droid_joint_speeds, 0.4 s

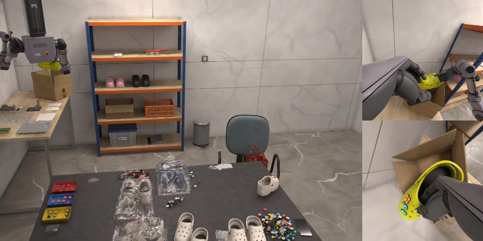R joints 18 7 124 43 -107 131, 524 -154 609, 39 90 -20, 15 -27 -95, 0, tips 15 38 124, 21 53 125, 5 52 125, -12 43 55, -28 40 51. L joints 42 20 137 81 -108 63, 422 114 815, -26 -68 -69, -93 38 -2, 32, tips 15 -24 124, 23 -70 126, 5 -70 125, -11 -40 66, -27 -38 59. Torso joints 791. Base. Camera -3644 455 1478, 79 -47 -39, -50 -86 1

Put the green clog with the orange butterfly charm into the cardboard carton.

[0.29, -0.38, -0.48, -1.03, 0.10, 0.32, 1.00, 0.000, 0.000, 0.000, 0.000, 0.000, 0.000, 0.000, 0.000, 0.000, 0.000, 0.000, 0.000, 0.000, 0.000, 0.000, 0.00, 0.00, 0.00, 0.00, 0.00, 0.00, 0.67, 0.000, 0.000, 0.000, 0.000, 0.000, 0.000, 0.000, 0.000, 0.000, 0.000, 0.000, 0.000, 0.000, 0.000, 0.000, 0.000, 0.000, 0.000, 0.000]
